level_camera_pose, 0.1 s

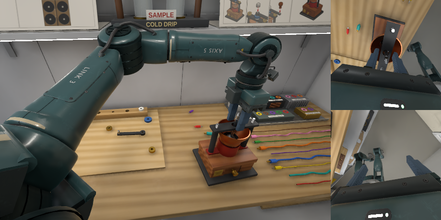R 394 178 -43, 0 100 0, 82 0 -57, 110. L 209 300 362, 0 100 0, 21 0 -98, 39. Base. Head 35 35. Camera 1258, 0 58 81, 100 0 0
R599544239500600500582500443110 L552575341500600500521500402039 B500500500 E500500

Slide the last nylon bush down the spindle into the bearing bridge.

R598544239 L548569340502600500525500403039
